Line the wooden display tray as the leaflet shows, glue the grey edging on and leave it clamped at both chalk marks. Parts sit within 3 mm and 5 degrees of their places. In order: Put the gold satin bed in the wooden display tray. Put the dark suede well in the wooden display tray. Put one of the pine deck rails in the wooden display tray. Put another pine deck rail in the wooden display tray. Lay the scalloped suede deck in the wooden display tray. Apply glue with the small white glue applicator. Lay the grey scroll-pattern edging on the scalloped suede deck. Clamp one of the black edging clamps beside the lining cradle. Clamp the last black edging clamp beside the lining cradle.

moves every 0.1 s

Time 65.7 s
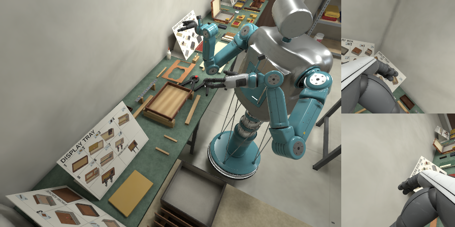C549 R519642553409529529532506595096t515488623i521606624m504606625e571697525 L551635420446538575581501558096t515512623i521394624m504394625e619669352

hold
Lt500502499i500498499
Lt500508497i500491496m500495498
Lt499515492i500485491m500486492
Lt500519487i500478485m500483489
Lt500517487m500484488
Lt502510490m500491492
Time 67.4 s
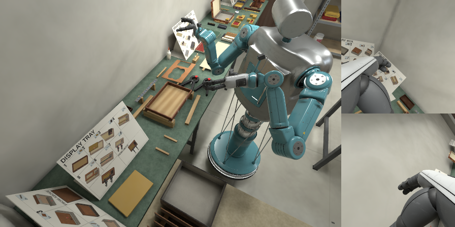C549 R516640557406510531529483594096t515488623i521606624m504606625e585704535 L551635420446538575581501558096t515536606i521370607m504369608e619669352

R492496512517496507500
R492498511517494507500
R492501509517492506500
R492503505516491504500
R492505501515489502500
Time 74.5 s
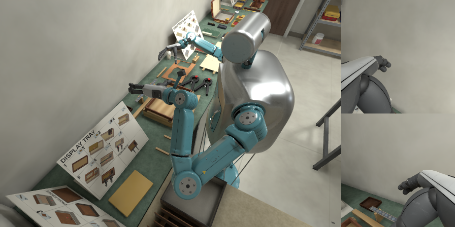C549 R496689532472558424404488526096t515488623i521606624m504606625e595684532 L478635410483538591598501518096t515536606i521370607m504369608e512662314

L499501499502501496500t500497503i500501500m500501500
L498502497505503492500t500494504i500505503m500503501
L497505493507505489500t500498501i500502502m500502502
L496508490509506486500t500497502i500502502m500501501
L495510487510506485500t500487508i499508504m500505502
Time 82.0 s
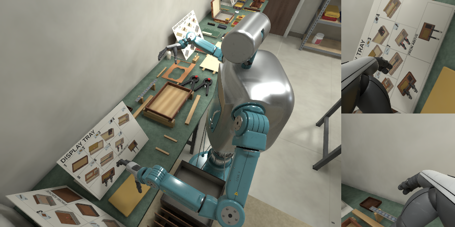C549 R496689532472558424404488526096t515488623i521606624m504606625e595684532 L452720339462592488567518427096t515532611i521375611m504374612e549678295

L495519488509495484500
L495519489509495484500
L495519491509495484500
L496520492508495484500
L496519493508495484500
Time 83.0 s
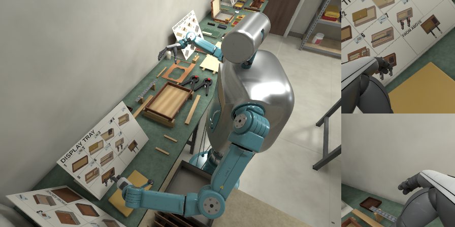C549 R496689531472558424404488526096t515488623i521606624m504606625e595684532 L450736333506599511580502441096t515532611i521375611m504374612e536680304

hold
L500508501
L501516501
L501520502
L501519502
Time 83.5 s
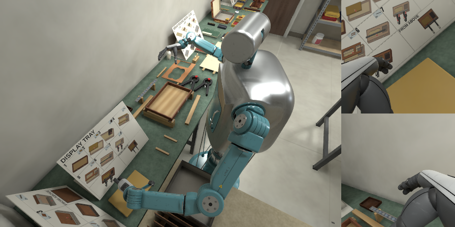C549 R496689531472558424404488526096t515488623i521606624m504606625e595684532 L451742334506599511580502441096t515532611i521375611m504374612e535682306

L501519501
L501517501
L500514501
L500511501
L500506501
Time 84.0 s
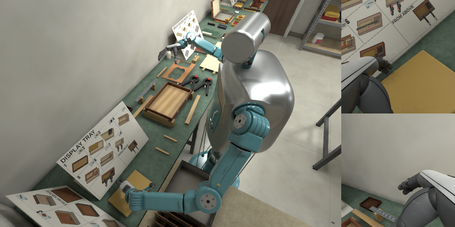C549 R496689531472558424404488526096t515488623i521606624m504606625e595684532 L451750335506599511580502441096t515532611i521375611m504374612e535685309

hold
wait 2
Lt500494504i500505504m500505504
hold
Li500505504m500505504
Lt500498501i500505504m500505504
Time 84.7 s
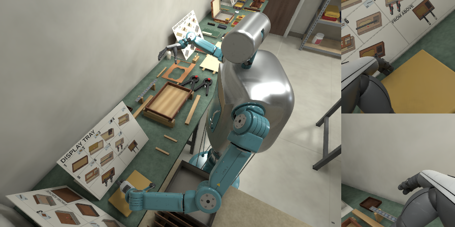C549 R496689531472558424404488526096t515488623i521606624m504606625e595684532 L451750335506599511581502441096t515527614i521379615m504379616e535686309

Li500505504m500505504
Lt500499500i500506504m500503502
Lt500498502i500501500m500500499
Lt500499501i500504502m500503501
Lt500494503i500507503m500505502
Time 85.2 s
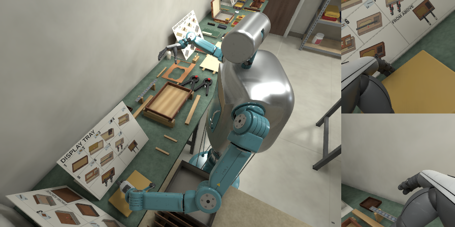C549 R496689532472558424404488526096t515488623i521606624m504606625e595684532 L451750335506599511581502441096t515526615i521382617m504382618e535685309

Lt500489504i500511504m500507502
Lt500488505i500511504
Lt500487505i500512505m500508502
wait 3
L500496500
L500489501
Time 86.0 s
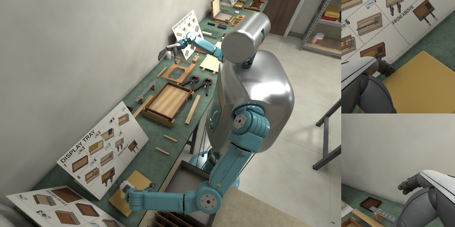C549 R496689531472558424404488526096t515488623i521606624m504606625e595684532 L451748335506599511580502441096t516523617i521384619m504383619e535685309

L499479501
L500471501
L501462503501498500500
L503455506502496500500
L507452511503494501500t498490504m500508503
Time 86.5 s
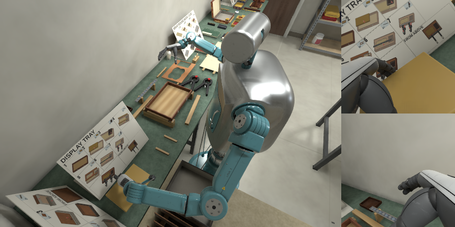C549 R496689531472558424404488526096t515488623i521606624m504606625e595684532 L452730337505599512583503444096t516523617i521384619m504383619e537680302

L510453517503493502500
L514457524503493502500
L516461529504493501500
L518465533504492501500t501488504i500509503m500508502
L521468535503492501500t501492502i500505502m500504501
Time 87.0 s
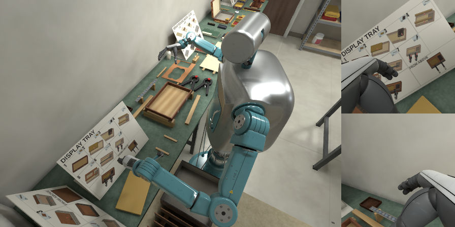C549 R496689531472558424404488526096t515488623i521606624m504606625e595684532 L460708351499598518590509457096t515512621i521397624m504392623e542675296

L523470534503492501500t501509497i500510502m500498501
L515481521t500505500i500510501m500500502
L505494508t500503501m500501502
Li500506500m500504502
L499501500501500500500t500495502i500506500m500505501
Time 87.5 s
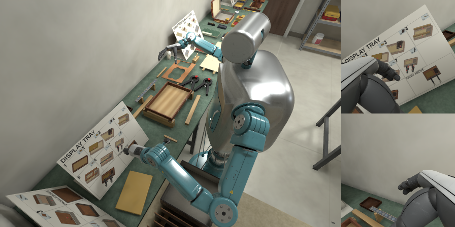C549 R496689531472558424404488526096t515488623i521606624m504606625e595684532 L464702359497598520592510462096t515514622i521409625m504394625e543675296

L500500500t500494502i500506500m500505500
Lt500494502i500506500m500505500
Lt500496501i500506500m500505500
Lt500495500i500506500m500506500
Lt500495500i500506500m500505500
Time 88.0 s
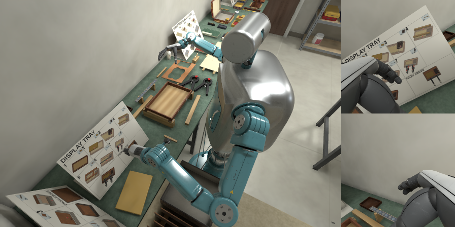C549 R496689531472558424404488526096t515488623i521606624m504606625e595684532 L464702359497598520592511462081t515506624i521419625m504402625e543675296

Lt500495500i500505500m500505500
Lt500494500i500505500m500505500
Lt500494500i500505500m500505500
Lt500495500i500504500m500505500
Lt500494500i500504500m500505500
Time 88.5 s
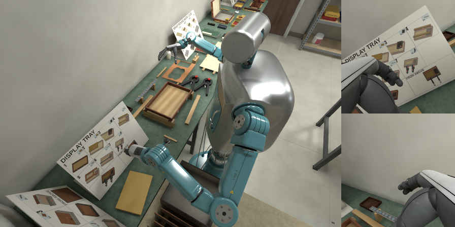C549 R496689531472558424404488526096t515488623i521606624m504606625e595684532 L464702359497598520592511462065t515498624i521426625m504409625e543675296

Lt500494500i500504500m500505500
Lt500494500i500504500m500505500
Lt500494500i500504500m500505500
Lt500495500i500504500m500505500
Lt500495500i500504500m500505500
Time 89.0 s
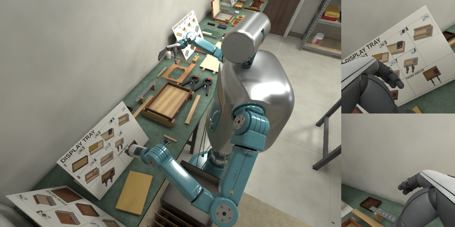C549 R496689531472558424404488526096t515488623i521606624m504606625e595684532 L464702359497598520592511462050t515489624i521432625m504417625e543675296

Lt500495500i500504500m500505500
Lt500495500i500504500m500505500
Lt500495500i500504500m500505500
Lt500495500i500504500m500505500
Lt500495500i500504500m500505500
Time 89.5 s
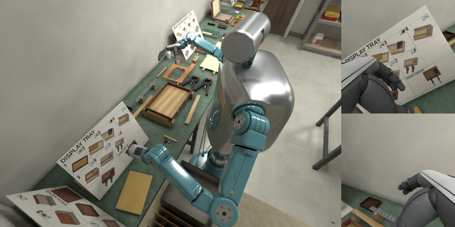C549 R496689531472558424404488526096t515488623i521606624m504606625e595684532 L464702359497598520592511462036t515482624i521438625m504425625e543675296

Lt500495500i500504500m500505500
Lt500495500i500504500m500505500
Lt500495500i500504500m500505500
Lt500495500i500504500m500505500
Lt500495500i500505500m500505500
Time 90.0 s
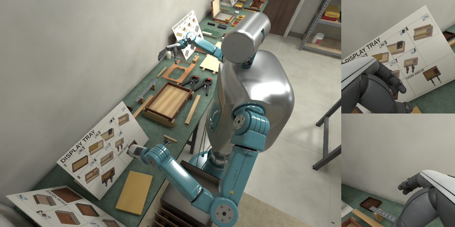C549 R496689531472558424404488526096t515488623i521606624m504606625e595684532 L464702359497598520592511462022t516475624i521444625m504432625e543675296

Lt499495500i500505500m500505500
Lt499499500i501499501m499500500
Lt500506500i500484501m500493500
Lt500512500i500477500m500487500
Lt500516500i500478500m500487500
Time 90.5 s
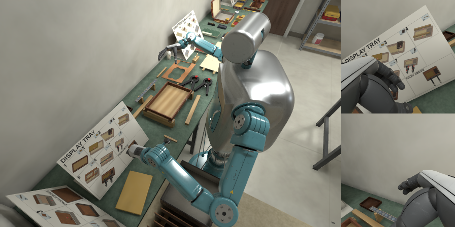C549 R496689531472558424404488526096t515488623i521606624m504606625e595684532 L464702359497598520592511462037t515480625i521430626m504426625e543675296

Lt500518500i500480499m500485500
Lt500516500i500480500m500486501
Lt500517500i500480500m500483501
Lt501515499i500483499m500481500
Lt501516497i500481495m500482498
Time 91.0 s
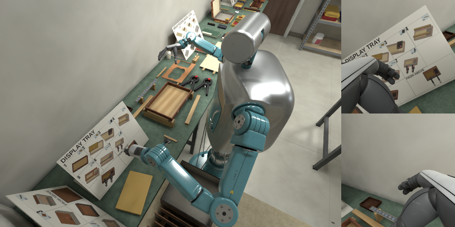C549 R496689531472558424404488526096t515488623i521606624m504606625e595684532 L464702359497598520592511462090t515505624i521400626m504401626e543675296

Lt500519493i500485494m500484495
Lt501519492i500480489m500481490
Lt501520489i500479486m500478486
Lt500516488i500485489m500485489
Lt498511490i500493493
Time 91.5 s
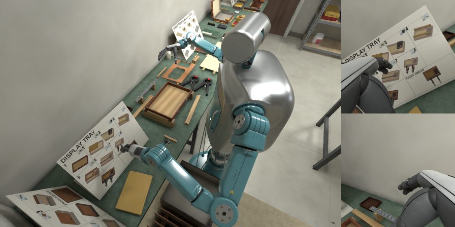C549 R496689531472558424404488526096t515488623i521606624m504606625e595684532 L464702359497598520592511462096t516533611i521373610m504374612e543675296

Lt499505494i500497496m500495496
Lt499502497
Lt500497502i500501502m500501502
L499504497t500498502i500501501m500501501
L498509492499499498500t500495503i500503502m500503501
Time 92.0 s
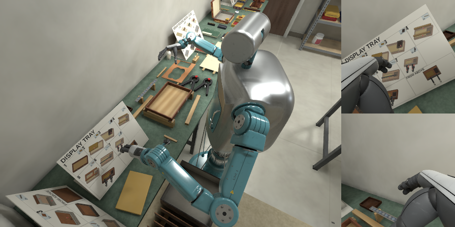C549 R496689532472558424404488526096t515488623i521606624m504606625e595684532 L464703358497598520592510462096t515534608i521372609m504372611e543675296

L496517486499498497500t500498502i500503502m500502501
L495523480499498497500t500498501i500503502
L494529475499497497500t500495504i500505504m500503502
L493533472499495497500t500500501i500499500m500499500
L490534471498494498500t500498502i500502501m500501501
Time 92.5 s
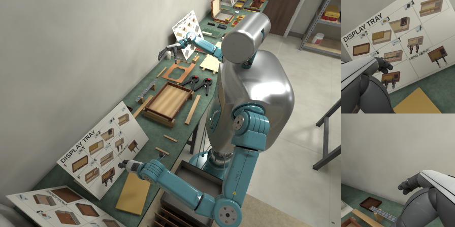C549 R496689531472558424404488526096t515488623i521606624m504606625e595684532 L461717346502598519595504468096t515530612i521376612m504374612e546676295

L487533471497494499500t500502499i500498499m500499500
L485533474496494499500t500502499
L485533478495495500500
L490528486496497500500
L495520495498498500500
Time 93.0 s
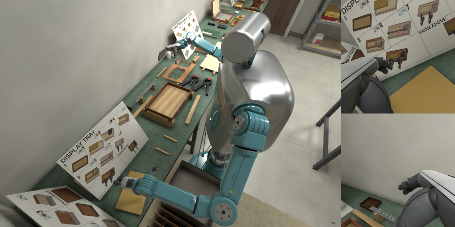C549 R496689531472558424404488526096t515488623i521606624m504606625e595684532 L455734334502599513597501476096t515532611i521375611m504374612e545680298

L499512499
hold
hold
hold
L499508500
L499517500500500501500
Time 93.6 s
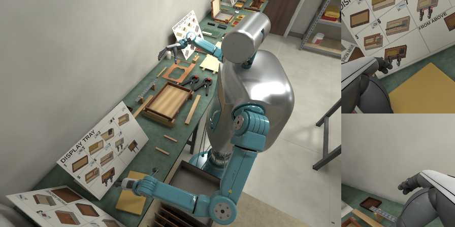C549 R496689531472558424404488526096t515488623i521606624m504606625e595684532 L455737334502599512597501476096t515532611i521375611m504374612e545682299

L500521501
L500521501
L500520502
L500518502
L500514501
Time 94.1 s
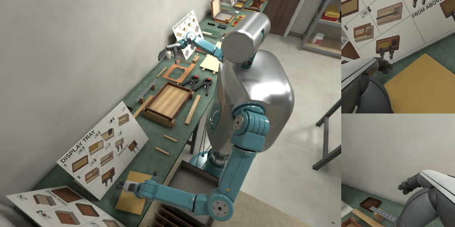C549 R496689531472558424404488526096t515488623i521606624m504606625e595684532 L455747335501599512597502476096t515532611i521375611m504374612e545686303

L501511500
L501506501
hold
hold
Lt500497502i500504503m500503502
Lt500494504i500506505m500505504
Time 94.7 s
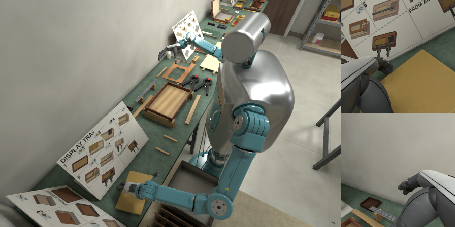C549 R496689531472558424404488526096t515488623i521606624m504606625e595684532 L455750335501599512597502476096t515532611i521375612m504374613e545687304

Li500506504m500505504
Li500506504m500505504
Lt500503498i500506504m500505504
Lt500504497i500501500m500505504
Li500500499m500506503
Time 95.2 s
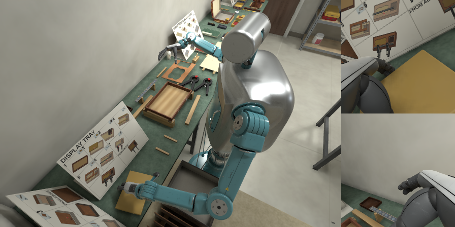C549 R496689532472558424404488526096t515488623i521606624m504606625e595684532 L455750335501599512597502476096t515530613i521383617m504382619e545687304

Lm500506504
Lm500501500
Lt500496503i500503502m500502500
L500501500t500491505i500506503m500504500
Lt500488507i500509504m500505501
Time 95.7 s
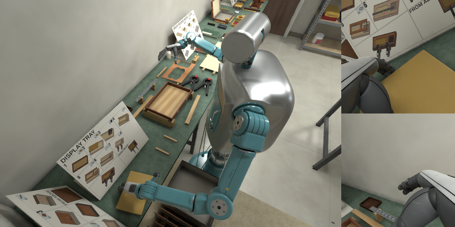C549 R496689531472558424404488526096t515488623i521606624m504606625e595684532 L455750335501599512597502476096t515529613i521384617m504385620e545687304

Lt500493504i500505502
Lt499492504i500507503m500507502
Lt499492504i500508504m500508503
Lt499492503i500509504m500510503
Lt498493503i500510504
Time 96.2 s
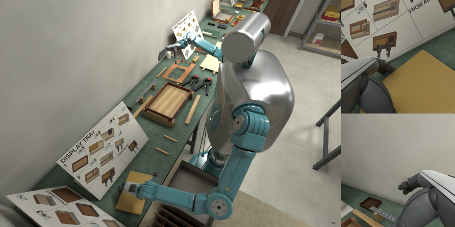C549 R496689531472558424404488526096t515488623i521606624m504606625e595684532 L455750335501599512597502476096t516524616i521384618m504385621e545687304

L500500500
L500496500
L499489500
L499478500t498495502
L501470502499500499500
L506464510499500497500
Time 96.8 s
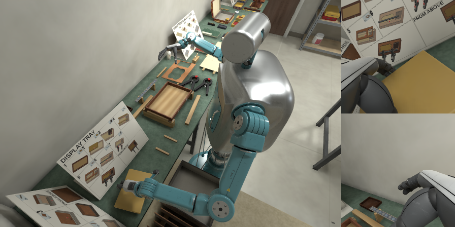C549 R496689531472558424404488526096t515488623i521606624m504606625e595684532 L455742336502599512597501476096t516525617i521384618m504385621e545684301

L510460520499500495500
L515461528499500495500
L518464534499499495500t498496501i500511504m501511503
L522468537499499494500
L524470538499499494500
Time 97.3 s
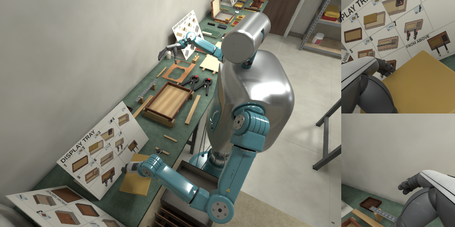C549 R496689531472558424404488526096t515488623i521606624m504606625e595684532 L463722351510599510597492478096t516524617i522385618m504385621e542681300

L529474536498499495500
L534476533498498496500
L539480526498495497500
L542484519498492498500
L534491510498490499500
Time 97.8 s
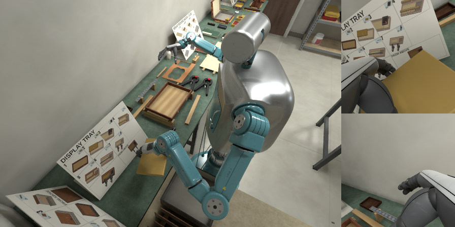C549 R496689532472558424404488526096t515488623i521606624m504606625e595684532 L482711366515599507598486486096t516524617i522384618m504385621e540683303

L522496502499491501500
L511500499499495500500i499512504m500512502
hold
L500500501
L500500501500500500500
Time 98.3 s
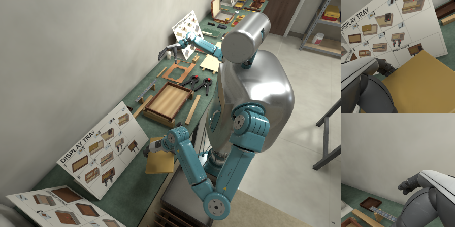C549 R496689531472558424404488526096t515488623i521606624m504606625e595684532 L488710367514599507599486495096t516524617i521385618m504385621e542684303

L500500500
hold
hold
B499499495
Li500513505m500513503 B498498485
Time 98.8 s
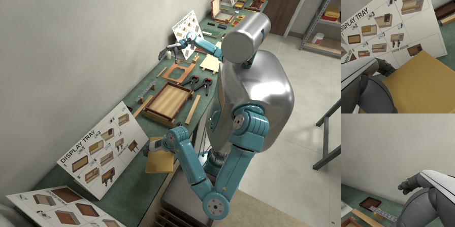C549 R498689533471558424404488527096t515488623i521606624m504606625e596684532 L488710368514599507599486494096t516524617i521385618m504385621e541684304

B497496474
B495495464
B494494454
B493493446
B491491439
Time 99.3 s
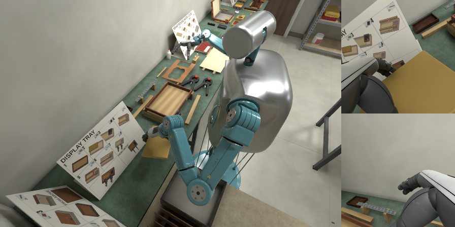C549 R522689549459558430410488542096t515488623i521606624m504606625e617684533 L485710388515599504596486477096t516524617i522385619m504385622e528684314

B490490433
B490490428
B490490425
B489490423
B489489422
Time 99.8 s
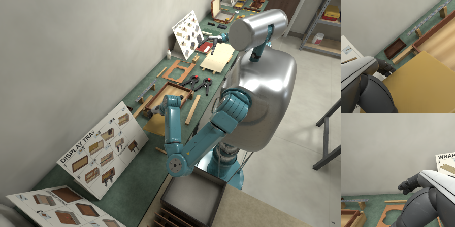C549 R570689567441558444426488566096t515488623i521606624m504606625e655684525 L489710423516599500586486451096t516524617i522385619m504385622e510684339

B489489423
B490490426
B490491430
B491491436
B492492442
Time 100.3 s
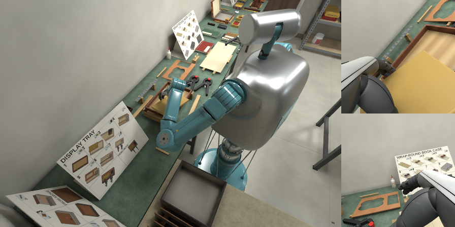C549 R618689571428558462446488583096t515488623i521606624m504606625e689684507 L501710454515599495570486430096t516524617i522385619m504385622e499684369

B494493450
B495494459
B496496469
B497497479
B498498489
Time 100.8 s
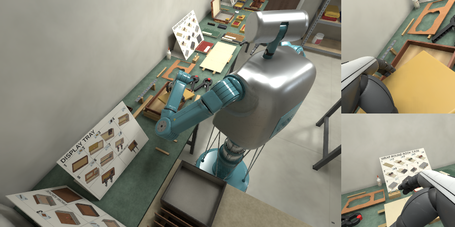C549 R640689568424558472457488590096t515488623i521606624m504606625e705684494 L510710467514599494560486421096t516524617i522385619m504385622e497684385

hold
hold
hold
hold
hold
L497502501501497501500
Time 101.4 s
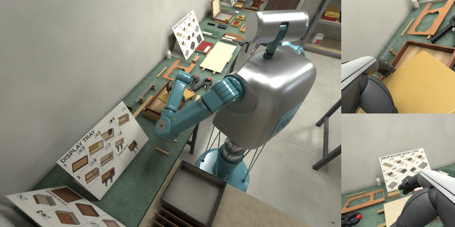C549 R640689568424558471457488590096t515488623i521606624m504606625e705684494 L510710467514599494560486421096t516524617i522385619m504385622e497684385

L493504502502494501500
L487508505503492501500
L482512508504489502500
L480516511504486503500
L480517513505484503500
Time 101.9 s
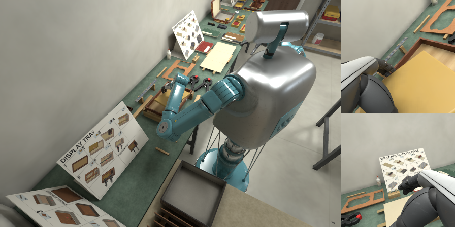C549 R640689568424558472457488590096t515488623i521606624m504606625e705684494 L502715471512599501573492433096t516524617i522385619m504385622e499687385

L481519513505484504500
L482520512505485504500
L488520507504489503500
L494518502503493502500
L498511500
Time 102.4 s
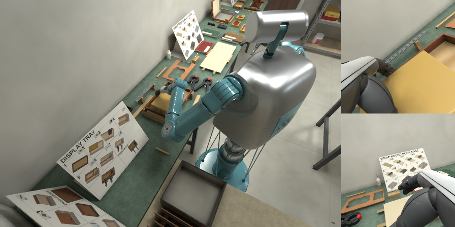C549 R640689568424558472457488590096t515488623i521606624m504606625e705684494 L495725475505599511587501451096t516524617i522385619m504385622e505693386

hold
hold
hold
L500505500499500499500
L499511501
L500516501
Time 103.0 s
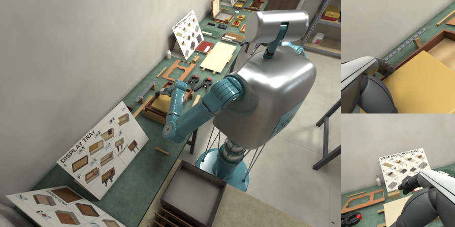C549 R641689568424558472457488590096t515488623i521606624m504606625e705684494 L494728476506599510587500451096t516524617i522385619m504385622e505693386

L500517500
L500516499
L500514499
L499509499
L499504498
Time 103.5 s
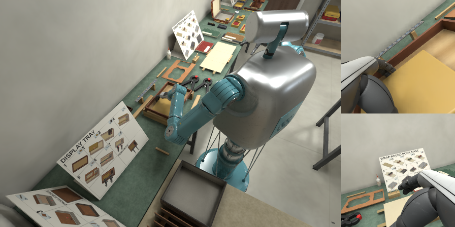C549 R641689568424558472457488590096t515488623i521606624m504606625e705684494 L494736475505599510587500451096t516524617i522385619m504385622e508695385

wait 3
Lt497498501i499507502m500506501
Lt499500500i499500500m500500501
Lt498501499i500499499m500499499
Lt500501499i500499499m500499499
Lt501502498i500499499m500499498
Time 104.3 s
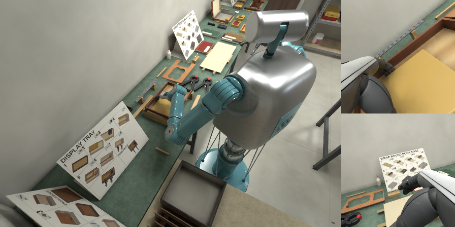C549 R641689568424558472457488590096t515488623i521606624m504606625e705684494 L494736475505599510587501451096t515526616i522382617m504382620e508695384

Lt500503498i500498499m500499499
Lt499508493i500492494m500492492
Lt499509492i500490492m500488489
Lt500504495i499493494m500491492
Lm500496497
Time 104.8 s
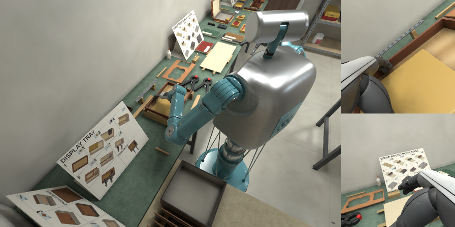C549 R641689568424558472457488590096t515488623i521606624m504606625e705684494 L494736475505599510587500451096t515535608i522373610m504372610e508695384

Lt500499501
Lm500501501
Lm500501500
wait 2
L500492500t500498501i500502501m500501500
L499482500t500495503i500504502m500502501
L498469500500498500500t500498501i500502501m499500500e490492506
